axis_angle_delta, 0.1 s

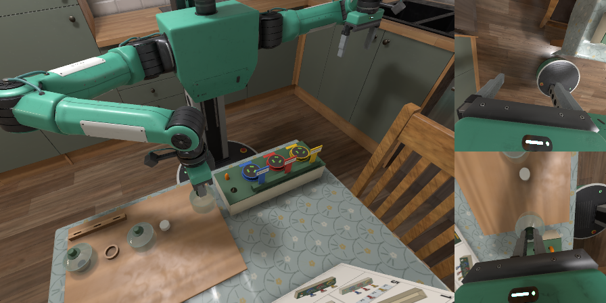R 543 -243 134, 1 0 -100, -100 2 -1, 14. L 338 441 285, 0 1 -100, 0 -100 -1, 110. Camera 913 -303 635, -66 26 -71, 42 91 -6

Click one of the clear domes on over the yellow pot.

right position: -0.2 2.4 4.6; rotation: -0.36 0.92 0.15 0.2; gripper: 0.0
left position: 0.0 0.0 0.0
